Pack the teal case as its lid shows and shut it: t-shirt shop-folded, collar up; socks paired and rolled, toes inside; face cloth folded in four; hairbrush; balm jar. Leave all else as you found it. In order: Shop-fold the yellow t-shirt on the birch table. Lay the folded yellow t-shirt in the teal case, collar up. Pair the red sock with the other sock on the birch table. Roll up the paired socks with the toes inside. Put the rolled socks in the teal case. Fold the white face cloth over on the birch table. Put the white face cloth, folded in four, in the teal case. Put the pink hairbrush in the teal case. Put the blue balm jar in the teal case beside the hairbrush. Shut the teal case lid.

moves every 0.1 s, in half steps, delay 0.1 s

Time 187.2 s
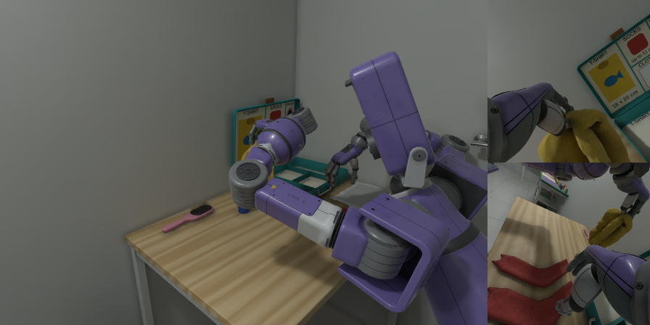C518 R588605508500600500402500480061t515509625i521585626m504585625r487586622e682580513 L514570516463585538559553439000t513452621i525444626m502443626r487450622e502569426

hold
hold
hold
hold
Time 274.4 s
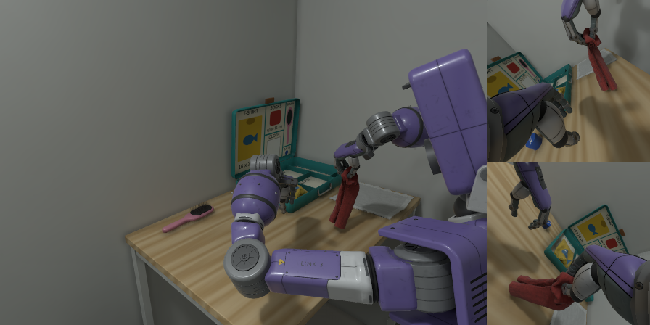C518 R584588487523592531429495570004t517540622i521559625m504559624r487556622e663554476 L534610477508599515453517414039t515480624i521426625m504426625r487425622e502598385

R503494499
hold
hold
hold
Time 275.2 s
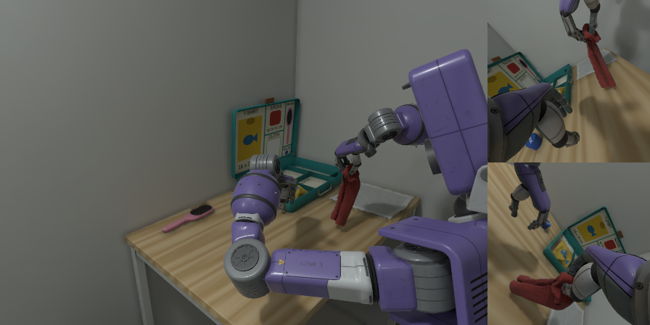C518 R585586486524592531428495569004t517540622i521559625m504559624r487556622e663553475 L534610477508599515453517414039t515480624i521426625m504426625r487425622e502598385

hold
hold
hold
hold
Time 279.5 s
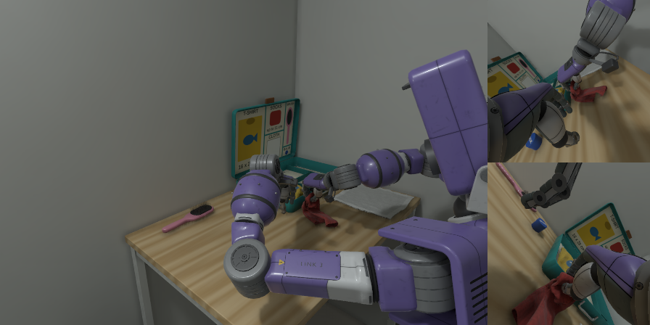C518 R561622511504588548433467567003t517540623i521559625m504559625r487554622e651577482 L534610477508599515453517414039t515480624i521426625m504426625r487425622e502598385

R501514503506504514500
R500516500508504515500m501496499
R503516499508504515500
R504518497505504516500r500499500
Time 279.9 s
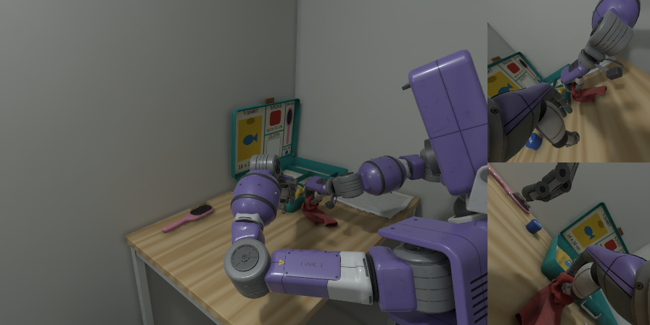C518 R561625512496585553440456567003t516541623i521559625m504558625r487554622e652582482 L534610477508599515453517414039t515480624i521426625m504426625r487425622e502598385

R504518497504506518500
R504518496504506518500e506520501
R507518495505506516500
R507514495504506513500
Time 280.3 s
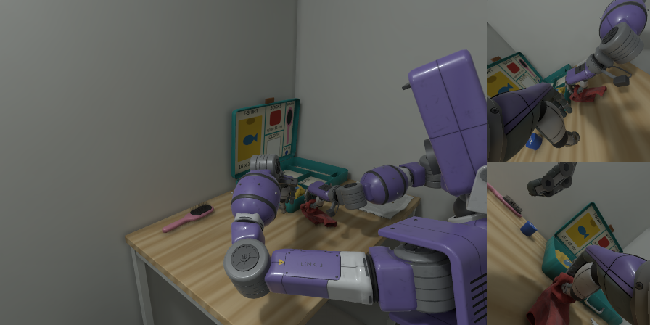C518 R562628512489582556448447567003t516541623i521559625m504558625r487553622e654586483 L534610477508599515453517414039t515480624i521426625m504426625r487425622e502598385

R506512492501504512500
R507508490500504509500
R509508487501504507500
R509506487502502505500
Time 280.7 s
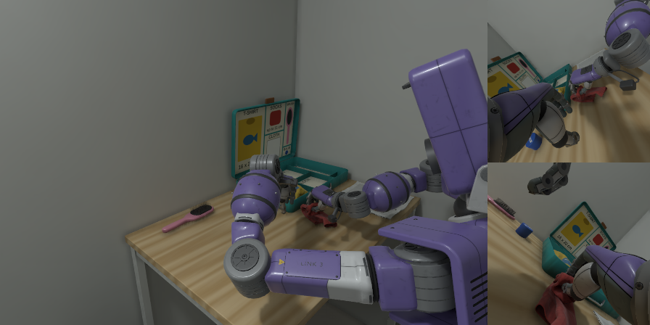C518 R563631510483580558456442568003t516541623i521559625m504558625r487553622e655590483 L534610477508599515453517414039t515480624i521426625m504426625r487425622e502598385

R508504488500502504500
R504502491
R502502496
hold
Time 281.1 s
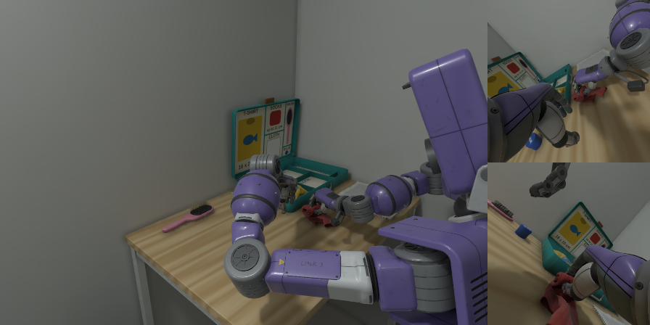C518 R565631507482579558459440568003t516541623i521559625m504558625r487553622e656592483 L534610477508599515453517414039t515480624i521426625m504426625r487425622e502598385

hold
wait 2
R498494504
R496488507
R496484509499502502500
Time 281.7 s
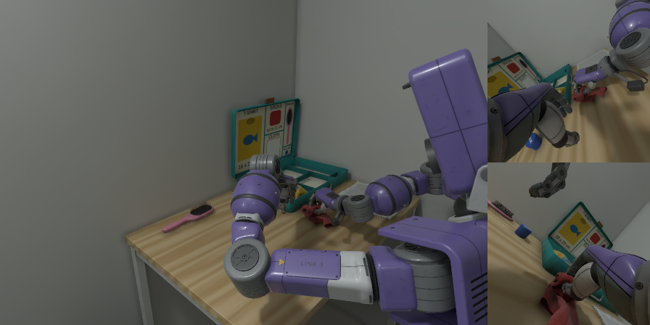C518 R564630508482579558458440568003t516541623i521559625m504558625r487553622e655591483 L534610477508599515453517414039t515480624i521426625m504426625r487425622e502598385

R497484510e496486500
R495486511500502500500
R493490514
R491496518
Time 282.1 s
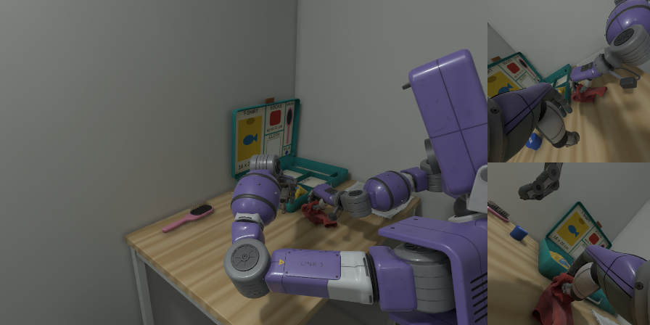C518 R563628510482579558460440569003t516541623i521559625m504558625r487553622e655589483 L534610477508599515453517414039t515480624i521426625m504426625r487425622e502598385

R490498520499502502500
R489502521
R489504521
R493508514501500503500
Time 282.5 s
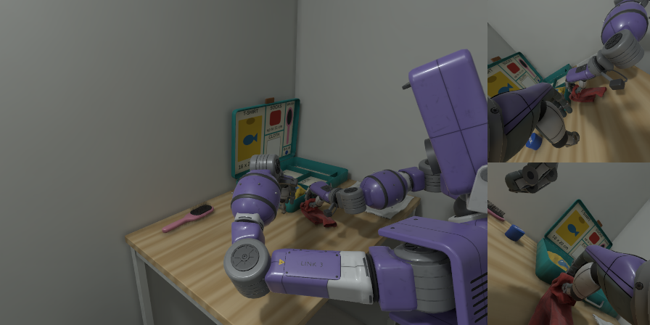C518 R561628515482579558461440570003t516541623i521559625m504558625r487553622e654590483 L534610477508599515453517414039t515480624i521426625m504426625r487425622e502598385

R497510505502502505500
R502516501501502507500
R503518499500502504500
R504518496498502504500e498506499
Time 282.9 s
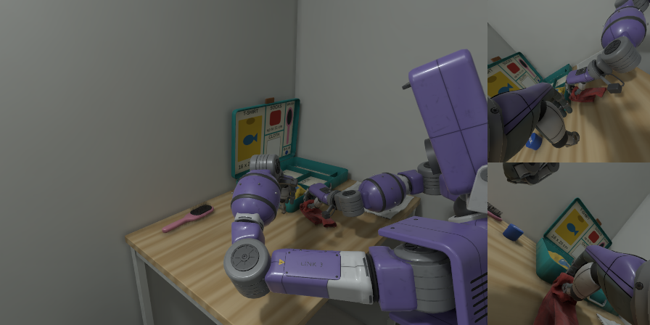C518 R561630516480578559464438570003t516541623i521559625m504558625r487553622e653592482 L534610477508599515453517414039t515480624i521426625m504426625r487425622e502598385

R503512490498502504500
R504510488498502504500
R505508489
R504504493
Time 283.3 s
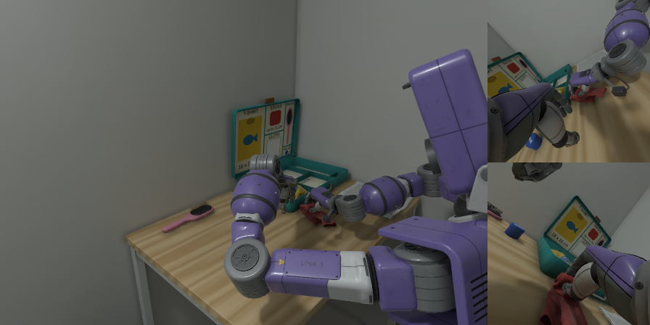C518 R562633514479579558466439571003t516541623i521559625m504558625r487553622e653594482 L534610477508599515453517414039t515480624i521426625m504426625r487425622e502598385

hold
hold
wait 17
R500502500497500501500
R500504500496500500500
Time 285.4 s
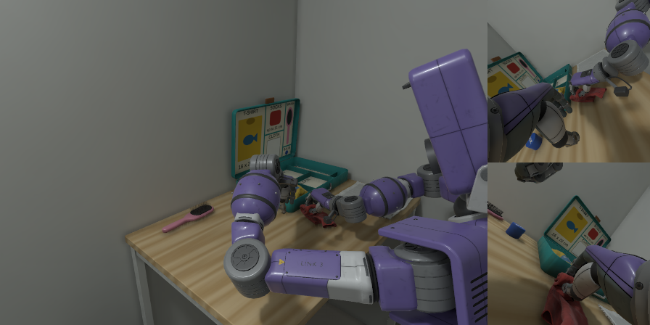C518 R562633513479579558466439571003t516541623i521559625m504558625r487553622e653594482 L534610477508599515453517414039t515480624i521426625m504426625r487425622e502598385

R500506500494500499500
R500508500494500499500
R499508502494500499500
R499508502494500499500
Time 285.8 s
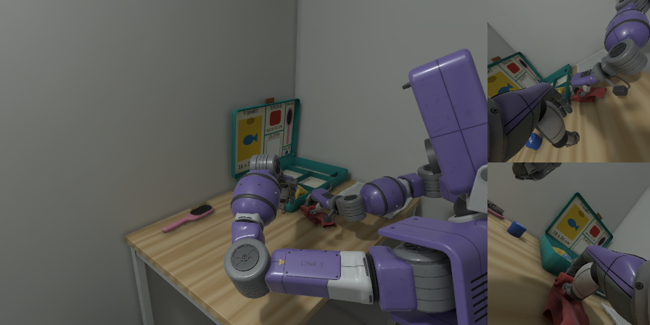C518 R562635513479581554466442574003t516541623i521559625m504558625r487553622e654595482 L534610477508599515453517414039t515480624i521426625m504426625r487425622e502598385

R502508501494500499500
R502506501494500499500
R500506500t501509497
hold
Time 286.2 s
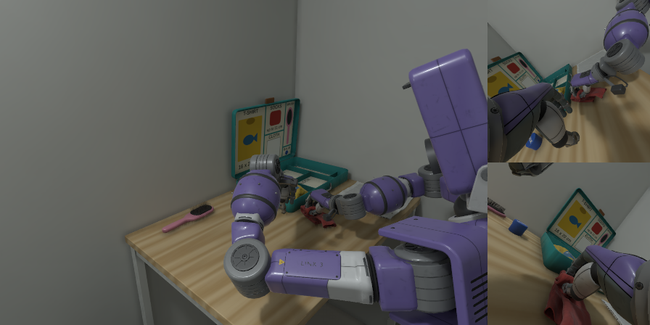C518 R562636513479583551466445576003t516541623i521559625m504558625r487553622e654595482 L534610477508599515453517414039t515480624i521426625m504426625r487425622e502598385

hold
R503504495
R504504491
R506506487
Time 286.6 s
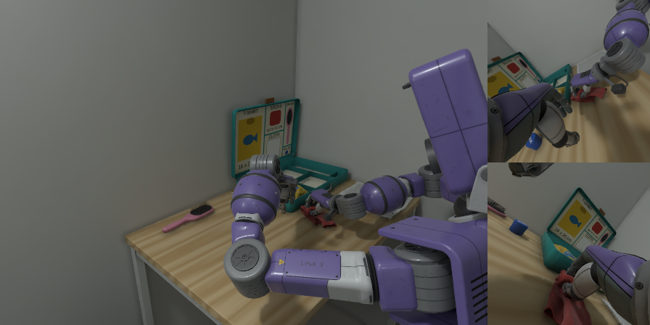C518 R562636512479584551466445576003t516541623i521559626m504559625r487553622e654595482 L534610477508599515453517414039t515480624i521426625m504426625r487425622e502598385

R508506484
R508504484
R508504484e502496501
R509504482e502496501
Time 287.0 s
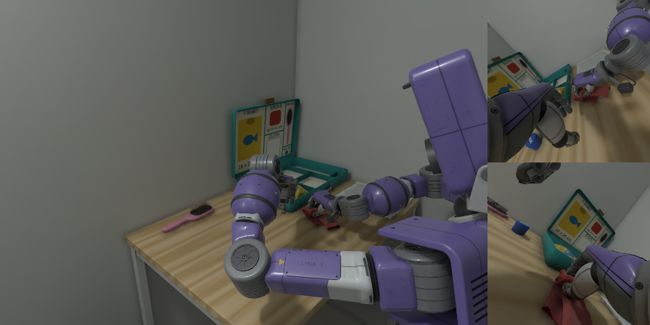C518 R564636509479584551466445576003t516541623i521559626m504559625r487553622e655595482 L534610477508599515453517414039t515480624i521426625m504426625r487425622e502598385

R508504479e502500501
R509506478e500502500
R511506479
R511504479
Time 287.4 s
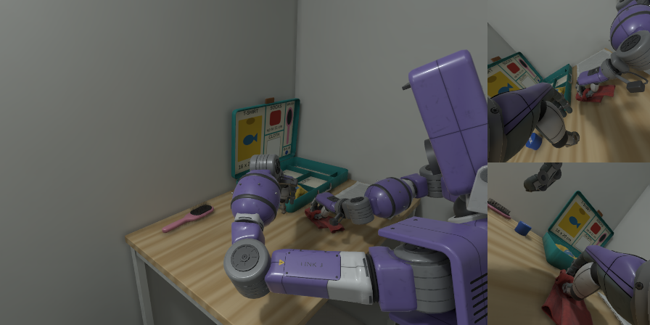C518 R565636505479584551466445576003t516541623i521559626m504559625r487553622e655595483 L534610477508599515453517414039t515480624i521426625m504426625r487425622e502598385

R510504480
R509506482
R509506482
R507504481
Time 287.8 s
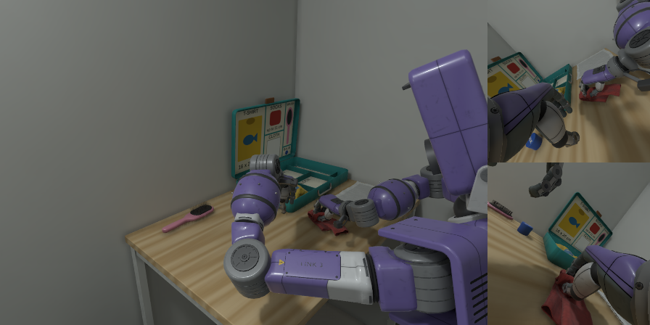C518 R567636501479584551466445576003t516541623i521559626m504559625r487553622e656595483 L534610477508599515453517414039t515480624i521426625m504426625r487425622e502598385

R506504483
R505504485
R506504487
R504506491
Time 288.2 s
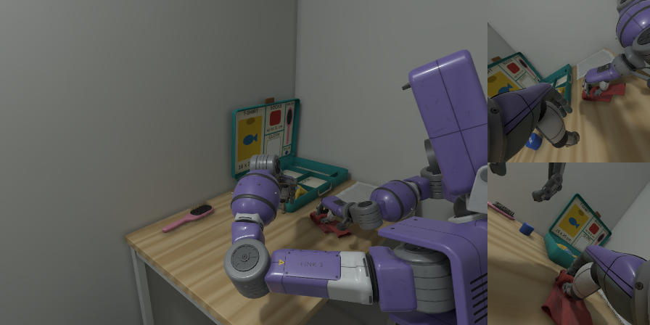C518 R569636498479584551466445576003t516541623i521559626m504559625r487553622e656596482 L534610477508599515453517414039t515480624i521426625m504426625r487425622e502598385

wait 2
R500504500
hold
R500496500500500500500e496488500
R500486500503500499500e496486500
